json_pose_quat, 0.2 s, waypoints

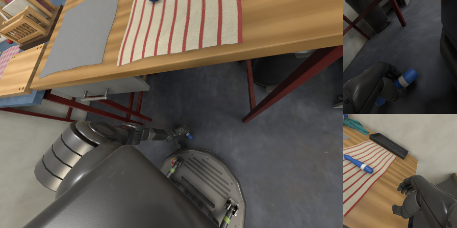R 599 47 914, -9 14 -99, 85 52 0, 42, tips 15 18 124, 21 75 126, 4 75 126, -12 76 122, -27 78 109. L 267 269 40, -6 -5 -100, -94 34 4, 20, tips 15 -28 124, 20 -64 125, 4 -62 125, -13 -62 121, -27 -59 110. Base. Head 40 49. Camera 296 51 982, 3 42 -91, 55 -76 -33
{"right": {"position": [0.599, 0.047, 0.914], "rotation": [0.073, -0.486, -0.870, -0.040], "gripper": 0.042, "thumb": [0.015, 0.018, 0.124], "index": [0.021, 0.075, 0.126], "middle": [0.004, 0.075, 0.126], "ring": [-0.012, 0.076, 0.122], "little": [-0.027, 0.078, 0.109]}, "left": {"position": [0.267, 0.269, 0.040], "rotation": [0.039, 0.574, -0.818, 0.006], "gripper": 0.020, "thumb": [0.015, -0.028, 0.124], "index": [0.020, -0.064, 0.125], "middle": [0.004, -0.062, 0.125], "ring": [-0.013, -0.062, 0.121], "little": [-0.027, -0.059, 0.110]}, "base": [0.000, 0.000, 0.000], "head": [0.701, 0.863]}

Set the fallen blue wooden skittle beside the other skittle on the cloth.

{"right": {"position": [0.599, 0.047, 0.913], "middle": [0.004, 0.076, 0.126]}, "left": {"position": [0.266, 0.268, 0.054], "gripper": 0.005, "thumb": [0.016, -0.041, 0.120], "index": [0.020, -0.057, 0.123], "middle": [0.005, -0.057, 0.123]}}
